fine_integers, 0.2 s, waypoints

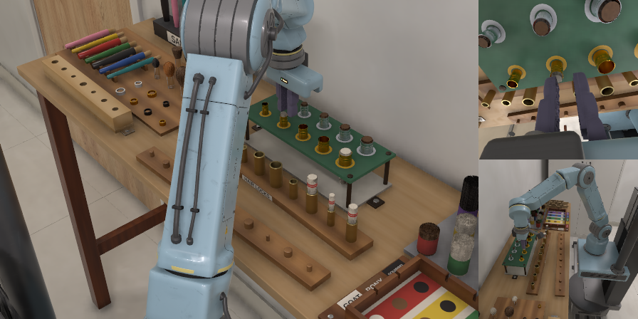R 490 291 116, 0 0 -100, -1 -100 0, 15. Base. Camera -193 -477 765, 48 64 -60, 78 -63 -5
48982,29089,11647,31401,-105,-3,1501,0,0,0

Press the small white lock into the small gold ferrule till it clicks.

48973,28932,11065,31381,-75,-3,1500,0,-6,0
